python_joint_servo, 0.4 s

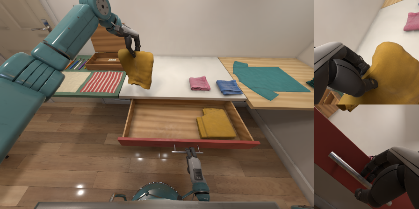R joints 13 42 -88 109 -79 -86 112, 321 -163 32, 70 -2 -71, 71 -2 70, 26, tips 15 30 123, 23 72 125, 5 71 125. L joints 96 16 -54 53 67 -74 -5, 707 113 383, 5 -4 -100, -82 57 -7, 3, tips 18 -39 124, 22 -57 126, 5 -56 125. Torso joints 243. Base. Head 0 50. Camera 172 0 625, 64 0 -77, 0 -100 0
right.servo_j([0.222, 0.725, -1.537, 1.910, -1.378, -1.496, 1.948])
right.gripper.move(0.026)
right.move_thumb(0.015, 0.030, 0.123)
right.move_index(0.023, 0.072, 0.125)
right.move_middle(0.005, 0.071, 0.125)
left.servo_j([1.683, 0.273, -0.945, 0.917, 1.178, -1.284, -0.079])
left.gripper.move(0.003)
left.move_thumb(0.018, -0.039, 0.124)
left.move_index(0.022, -0.057, 0.126)
left.move_middle(0.005, -0.056, 0.125)
torso.move(0.243)
base.move(0.000, 0.000, 0.000)
head.move(-0.001, 0.873)

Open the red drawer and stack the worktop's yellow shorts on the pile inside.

right.servo_j([0.210, 0.748, -1.566, 1.981, -1.399, -1.538, 1.907])
right.gripper.move(0.035)
right.move_thumb(0.015, 0.022, 0.124)
right.move_index(0.021, 0.072, 0.126)
right.move_middle(0.004, 0.072, 0.125)
left.gripper.move(0.000)
left.move_thumb(0.020, -0.075, 0.104)
left.move_index(0.019, -0.031, 0.112)
left.move_middle(0.005, -0.043, 0.119)
